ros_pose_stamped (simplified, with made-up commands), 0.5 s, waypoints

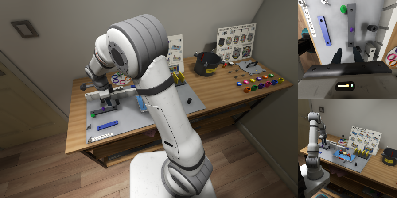R 461 334 117, 1 -1 -100, 96 27 0, 35. Base. Camera -1 143 678, 63 -6 -77, -10 -99 0
pose: {position: {x: 0.4612, y: 0.3341, z: 0.1173}, orientation: {x: 0.604, y: 0.797, z: -0.001, w: 0.005}}
gripper: {position: 0.0353}
base: {forward: 0.0000, left: 0.0000, turn_left: 0.000}

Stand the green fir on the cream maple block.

pose: {position: {x: 0.4293, y: 0.4472, z: 0.0829}, orientation: {x: 0.630, y: 0.777, z: -0.001, w: 0.000}}
base: {forward: 0.0001, left: 0.0000, turn_left: 0.000}
